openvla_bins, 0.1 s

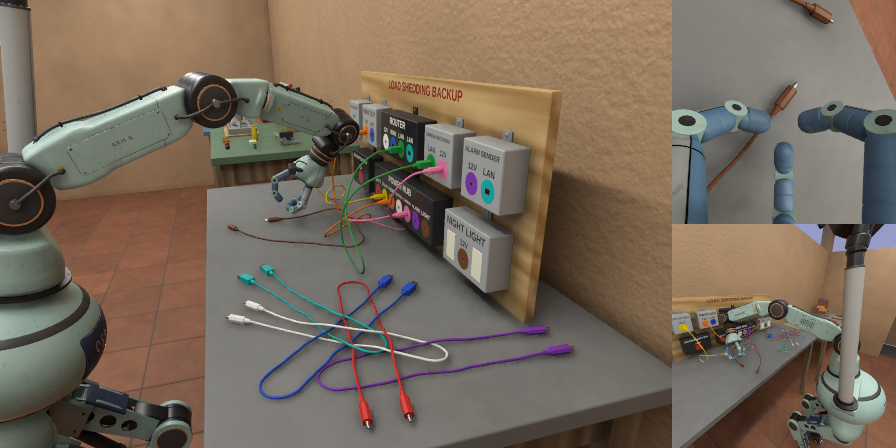R -134 -48 1213, -58 76 30, -40 -58 71, 27, tips 0 -21 133, 19 11 133, -18 11 133. Base. Camera 424, -4 -93 -35

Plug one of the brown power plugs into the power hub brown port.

128 128 128 128 128 128 49 128 128 128 128 128 128 128 128 128 128 128 128
